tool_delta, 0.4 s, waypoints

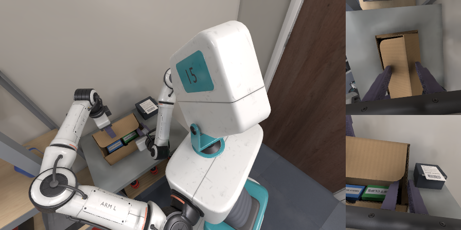R -260 650 539, -53 29 80, 84 2 55, 22. L -380 579 473, -14 97 20, -56 -24 79, 62. Base. Camera 762, -9 73 68, 99 12 0

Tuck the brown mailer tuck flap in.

R494503465500500500500 L500501501500500500499 B500500500
